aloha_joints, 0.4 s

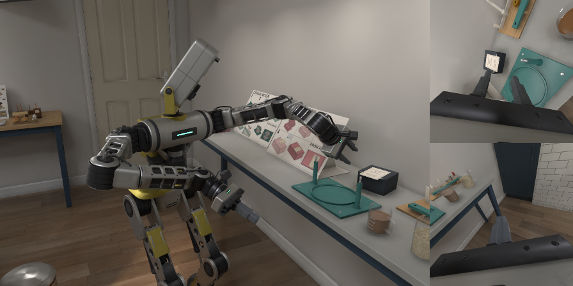R joints 91 41 -104 115 18 -52 86, 559 -71 107, 85 32 -42, 36 -93 0, 0. L joints 109 31 -109 65 60 -103 18, 597 379 209, 19 75 -64, -6 -64 -76, 44. Torso joints 324. Base. Camera 1178 -735 632, -73 61 -31, 64 77 -1
[1.906, 0.538, -1.896, 1.139, 1.041, -1.797, 0.310, 0.40, 1.596, 0.716, -1.815, 2.005, 0.310, -0.905, 1.502, 0.00, 0.324, 0.000, 0.000, 0.000]

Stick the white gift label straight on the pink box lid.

[1.883, 0.583, -1.903, 1.143, 1.019, -1.767, 0.309, 0.40, 1.596, 0.716, -1.815, 2.005, 0.309, -0.905, 1.502, 0.00, 0.324, 0.000, 0.000, 0.000]
